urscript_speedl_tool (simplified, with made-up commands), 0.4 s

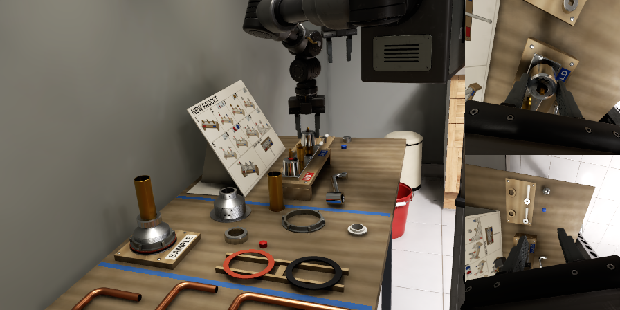R 341 236 1565, 0 100 0, 100 0 -2, 50. L 198 441 1396, 0 100 -1, 98 0 -22, 45. Base. Camera 553, -3 33 94, 99 10 0

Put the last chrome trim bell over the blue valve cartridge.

right: speedl(in_tool([0.000, 0.000, 0.000, 0.00, 0.00, 0.00]), a=5)
right: rq_move(138)
left: speedl(in_tool([0.001, 0.000, 0.034, 0.00, 0.00, 0.00]), a=5)
left: rq_move(173)
set_base([0.000, 0.000, 0.000])
